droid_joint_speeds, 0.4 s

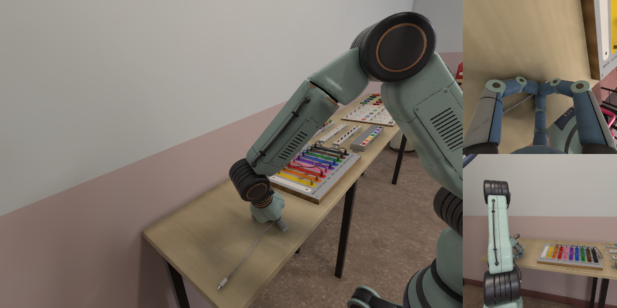R joints -35 17 113 -41 63 -157, 377 119 6, 9 -53 -85, -78 -56 27, 5, tips 0 -12 133, 6 3 131, -10 7 133. Torso joints 87. Base. Camera 53 584 495, 66 -62 -42, -72 -69 -9

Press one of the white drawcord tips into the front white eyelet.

[-0.02, -0.10, -0.04, 0.05, 0.11, -0.09, 1.00, 0.000, 0.006, -0.005, -0.002, -0.003, -0.002, 0.005, -0.005, -0.005, 0.000, 0.000, 0.000, 0.000]
